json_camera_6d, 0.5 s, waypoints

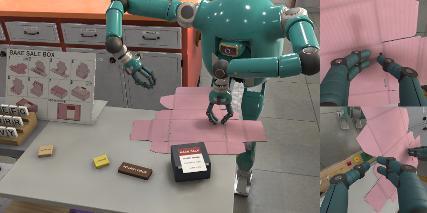R -45 -96 1487, 64 70 32, 64 -26 -72, 12, tips 0 -16 146, 12 14 147, -12 14 147. L 242 56 1378, 5 83 55, 95 13 -29, 12, tips 0 16 145, 12 -14 146, -12 -14 146. Base. Camera 1600, -5 -83 -55
{"right": {"position": [-0.045, -0.096, 1.487], "rotation": [0.417, -0.670, 0.614, 0.644, -0.259, -0.720], "gripper": 0.012, "thumb": [0.000, -0.016, 0.146], "index": [0.012, 0.014, 0.147], "middle": [-0.012, 0.014, 0.147]}, "left": {"position": [0.242, 0.056, 1.378], "rotation": [0.312, -0.538, 0.783, 0.949, 0.133, -0.286], "gripper": 0.012, "thumb": [0.000, 0.016, 0.145], "index": [0.012, -0.014, 0.146], "middle": [-0.012, -0.014, 0.146]}, "base": [0.000, 0.000, 0.000]}

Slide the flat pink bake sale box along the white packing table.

{"right": {"position": [-0.045, -0.053, 1.555], "rotation": [0.096, -0.571, 0.815, 0.735, -0.512, -0.445], "gripper": 0.013, "thumb": [0.000, -0.016, 0.146], "index": [0.012, 0.014, 0.147], "middle": [-0.012, 0.014, 0.147]}, "left": {"position": [0.244, 0.061, 1.380], "rotation": [0.314, -0.540, 0.781, 0.947, 0.126, -0.294], "gripper": 0.016, "thumb": [0.000, 0.017, 0.146], "index": [0.012, -0.017, 0.148], "middle": [-0.012, -0.016, 0.147]}, "base": [0.000, 0.000, 0.000]}
